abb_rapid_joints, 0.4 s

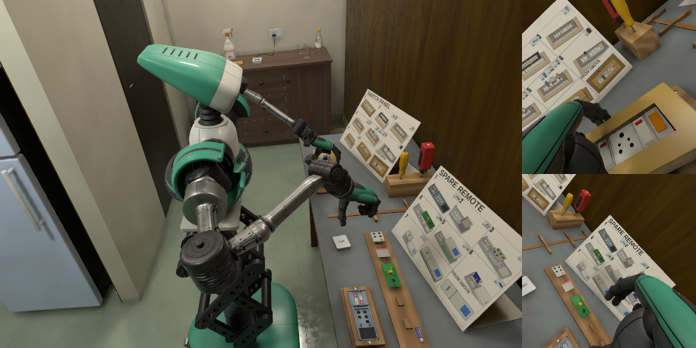R joints 117 87 -102 130 -94 63 -158, 411 -252 317, 1 0 -100, 91 41 1, 66, tips 16 6 125, 23 87 126, 6 87 126, -10 40 66, -21 39 60. L joints 56 91 -88 113 31 -27 63, 426 409 68, 9 0 -100, -100 -4 -9, 86, tips 14 7 124, 24 -94 125, 6 -95 126, -10 -43 56, -22 -42 51. Torso joints 325. Base. Camera 226 -1005 993, -6 83 -56, 99 1 -10
T_ROB_R: MoveAbsJ [117.0,87.1,-102.2,130.3,-94.5,63.2,-158.5], vmax, fine, tool0;
T_ROB_R: g_MoveTo 66.1;
T_ROB_R: Set_thumb [15.7,5.8,124.6];
T_ROB_R: Set_index [23.4,87.0,125.7];
T_ROB_R: Set_middle [6.5,86.8,125.7];
T_ROB_R: Set_ring [-9.7,40.4,65.8];
T_ROB_R: Set_little [-21.2,39.0,59.5];
T_ROB_L: MoveAbsJ [56.4,90.8,-88.1,112.8,31.1,-27.1,63.3], vmax, fine, tool0;
T_ROB_L: g_MoveTo 85.9;
T_ROB_L: Set_thumb [13.6,6.8,123.6];
T_ROB_L: Set_index [23.9,-93.8,125.4];
T_ROB_L: Set_middle [6.1,-94.5,126.0];
T_ROB_L: Set_ring [-10.3,-43.1,56.1];
T_ROB_L: Set_little [-21.9,-41.6,50.8];
Set_torso [324.9];
Set_base [0.0,0.0,0.0];

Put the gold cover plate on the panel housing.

T_ROB_R: MoveAbsJ [117.0,86.6,-102.3,129.9,-94.6,63.1,-158.3], vmax, fine, tool0;
T_ROB_R: g_MoveTo 66.4;
T_ROB_R: Set_thumb [16.2,5.9,124.6];
T_ROB_R: Set_index [23.3,87.4,125.7];
T_ROB_R: Set_middle [6.4,87.0,125.7];
T_ROB_R: Set_ring [-9.8,40.3,65.5];
T_ROB_R: Set_little [-21.0,39.0,59.6];
T_ROB_L: MoveAbsJ [57.6,87.8,-86.4,108.6,47.4,-30.8,48.4], vmax, fine, tool0;
T_ROB_L: g_MoveTo 71.0;
T_ROB_L: Set_thumb [17.3,-38.4,122.5];
T_ROB_L: Set_index [22.9,-71.8,125.2];
T_ROB_L: Set_middle [5.8,-74.5,124.1];
T_ROB_L: Set_ring [-10.6,-42.6,55.7];
T_ROB_L: Set_little [-21.5,-41.6,50.7];
Set_base [0.1,-0.1,0.0];
